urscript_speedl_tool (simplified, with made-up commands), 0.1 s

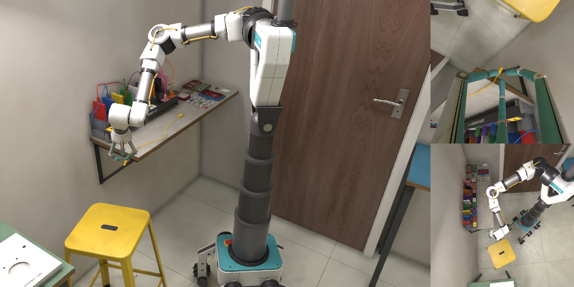R -370 908 1353, -12 91 39, -95 -22 24, 19, tips 0 -16 199, 14 8 199, -14 8 200. Base. Camera 1737, 2 52 85, 100 -4 0

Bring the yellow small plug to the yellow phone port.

speedl(in_tool([0.015, -0.007, 0.048, -0.22, -0.81, 0.08]), a=5)
rq_move(227)
set_thumb([0.000, 0.000, 0.000])
set_index([0.000, 0.000, 0.000])
set_middle([0.000, 0.000, 0.000])
set_base([0.000, 0.000, 0.00])
